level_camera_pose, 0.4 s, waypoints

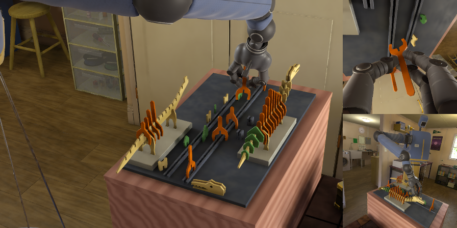R 193 816 1478, -8 87 48, -88 -29 38, 0, tips 0 -12 176, 15 14 179, -15 6 176. Base. Camera 927, -3 53 85, 100 5 0
R548704619492587548412471538000t500500500i500500500m500500500 B500500500

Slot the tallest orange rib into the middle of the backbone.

R531687607499587549418471550000t500505498i500493497m500501500
